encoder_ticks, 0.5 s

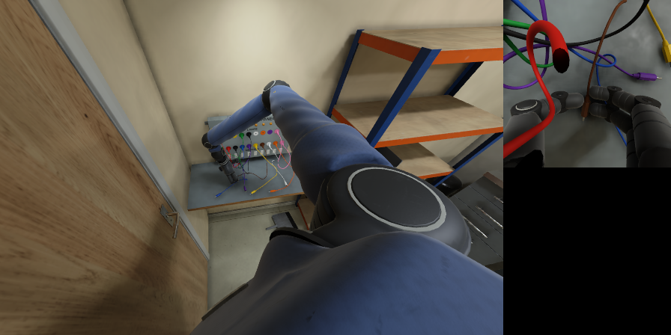R joints 83 42 -125 80 -68 -5 -21, 729 -501 14, -15 -27 -95, -89 46 1, 7, tips 0 -17 159, 15 12 160, -15 14 160. Torso joints 916. Base. Head -44 46. Camera 116 -64 912, 49 -48 -73, -70 -72 0
2996,2521,630,2957,1276,1988,1805,7,0,-17,159,15,12,160,-15,14,160,916,0,0,2048,1545,2575

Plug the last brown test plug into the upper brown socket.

2996,2521,629,2957,1276,1988,1805,5,0,-18,159,15,2,160,-15,16,160,916,0,0,2048,1545,2575
